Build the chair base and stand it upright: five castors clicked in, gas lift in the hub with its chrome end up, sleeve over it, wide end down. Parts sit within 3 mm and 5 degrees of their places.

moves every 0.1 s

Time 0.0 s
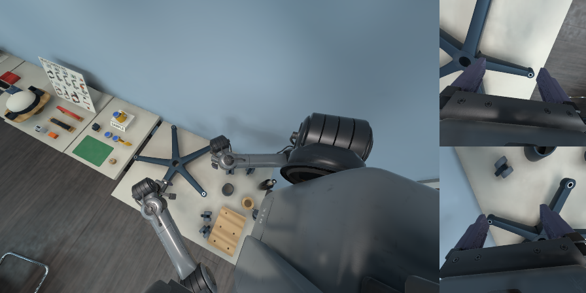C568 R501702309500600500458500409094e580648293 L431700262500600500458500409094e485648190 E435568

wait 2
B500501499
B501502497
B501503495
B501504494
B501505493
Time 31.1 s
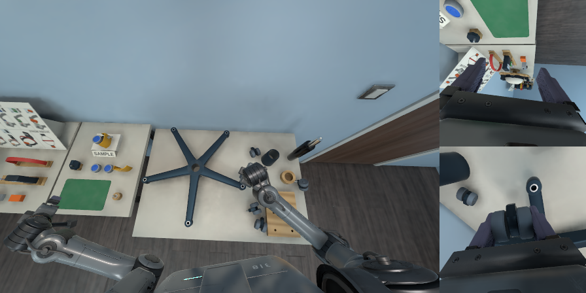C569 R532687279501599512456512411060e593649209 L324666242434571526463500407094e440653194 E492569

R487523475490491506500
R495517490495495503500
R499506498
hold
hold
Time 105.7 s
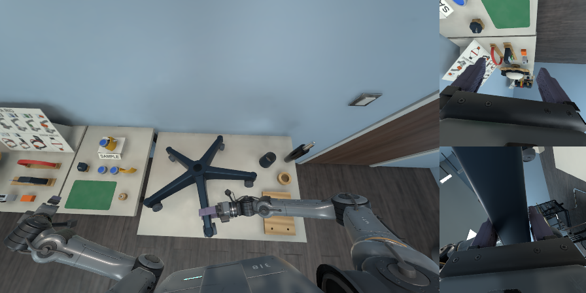C569 R479686237401501483506596472056e609636244 L324666242434571526463500407094e440653194 E492569

R501542498506499500500
R500538498504499500500
R500533499503500500500
R500530499503499499500
R499528499502499499500
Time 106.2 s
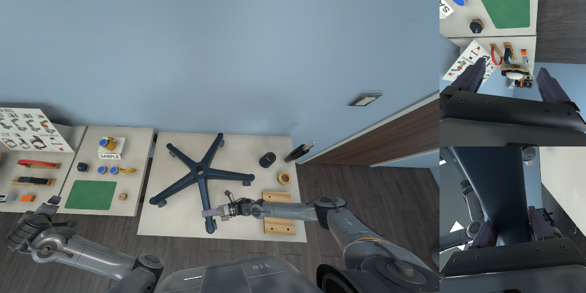C569 R480706236401500484501600491056e598643241 L324666242434571526463500407094e440653194 E492569

R499525500501499499500
R499523500501499499500
R500521499500500499500
R500519500500500499500
R500518500499500499500
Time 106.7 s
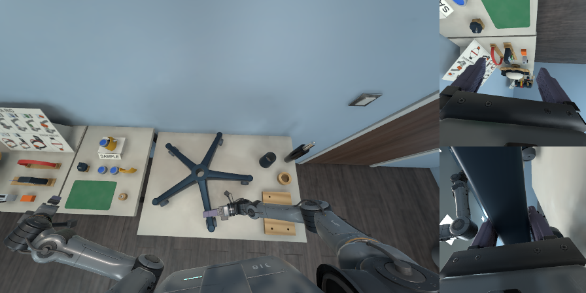C569 R480719235401499483499600502056e588647238 L324666242434571526463500407094e440653194 E492569

R500511501498500499500
hold
hold
R500499500500500500500
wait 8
R500500500500500500524
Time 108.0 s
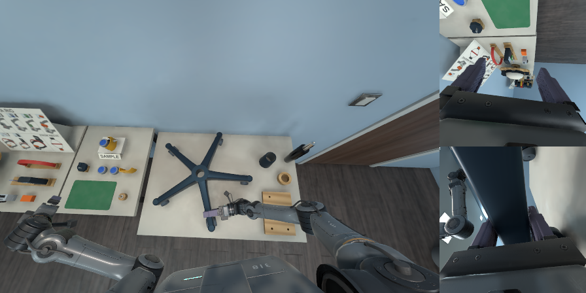C569 R480721235401499483498600504056e585648238 L324666242434571526463500407094e440653194 E492569

hold
hold
hold
hold
hold
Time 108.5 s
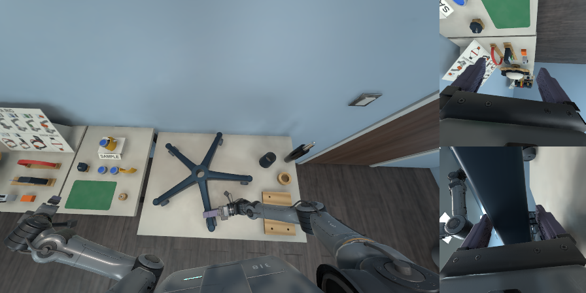C569 R480721235401499483498600504080e585648238 L324666242434571526463500407094e440653194 E492569

R507501501497500499500
R521502504496500498500
R538502509498501498500
R552500514502503497500
R558497518505506493500
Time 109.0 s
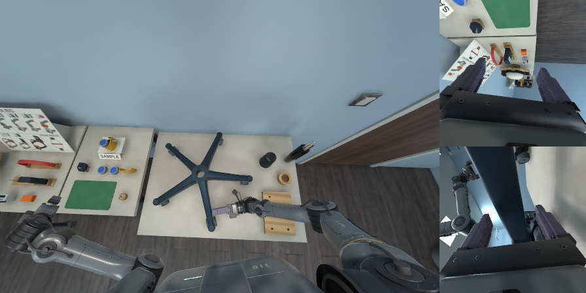C569 R495722239401502485502600502080e596644238 L324666242435571526463500407094e440653194 E492569

R560494523508510488500
R559492528511513485500
R558491530514516482500
R557490532515518479500
R558490532516519478500
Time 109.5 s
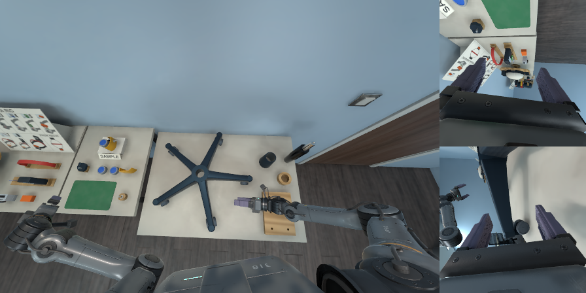C569 R527718254407533515535592519080e627625235 L324666242435571526463500407094e440653194 E492569

R559490534518520477500
R560489534518521476500
R562488534518522476500
R562488533518522476500
R563487532519521475500e506492492
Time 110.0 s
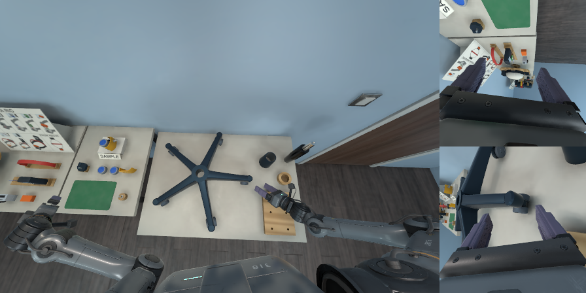C569 R561711273443555561579557522080e640609227 L324666242435571526463500407094e440653194 E492569

R563486532518521476500
R562484532517520477500
R562484530516519478500
R562484529515517480500
R560485530514515483500
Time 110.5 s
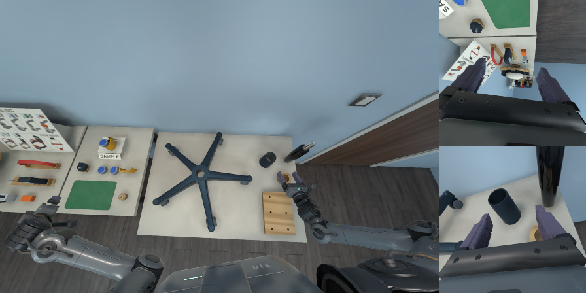C569 R596702290493545589599514501080e641609224 L324666242435571526463500407094e440653194 E492569

R552488529511512486500
R538494527507508491500
R522498521504504496500
R509500510
hold
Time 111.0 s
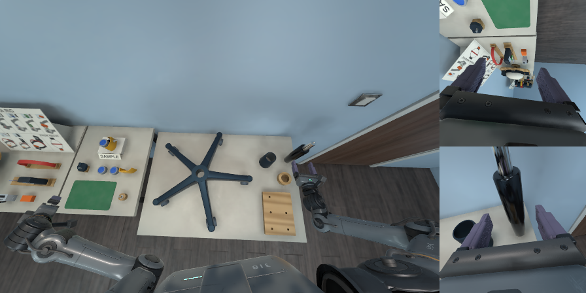C569 R614698302510534593599500489080e640611225 L324666242434571526463500407094e440653194 E492569

R500500499500501500500
R499500500
hold
R500503507
R502508520
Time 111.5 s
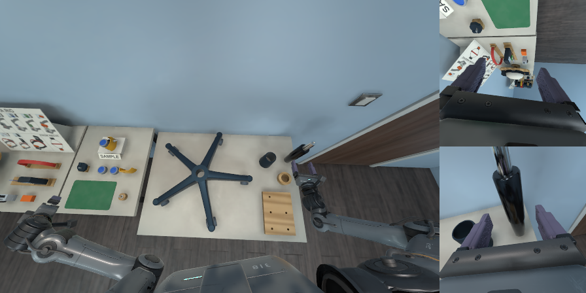C569 R614699303511534593599500488080e639611225 L324666242434571526463500407094e440653194 E492569

R503513533500500499500e492509513
R504516542
R505515540
R505511531
R503507519
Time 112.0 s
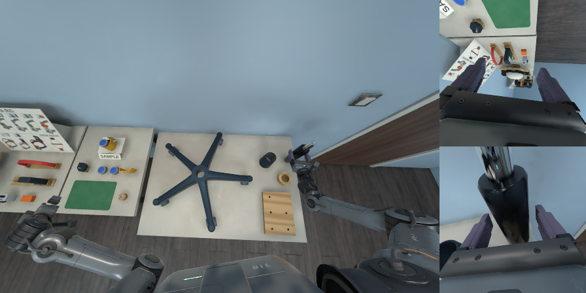C569 R616706322511534593599500488080e633618232 L324666242434571526463500407094e440653194 E492569

R501503508
hold
hold
hold
R500500500500500500460
R500500500500500500460
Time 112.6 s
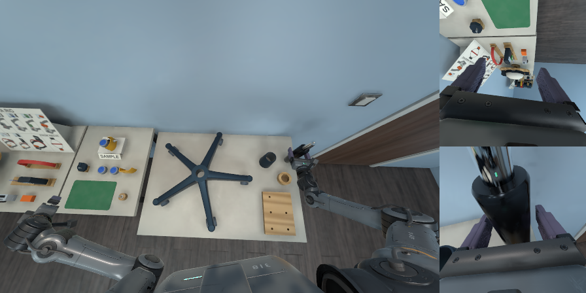C569 R616707324512534593599500488080e633618233 L324666242434571526463500407094e440653194 E492569

R500500500500500500460
hold
R500500500500500500460
R500500500500500500460
R500500500500500500490
R500500500500500500490
R500494500500500500490
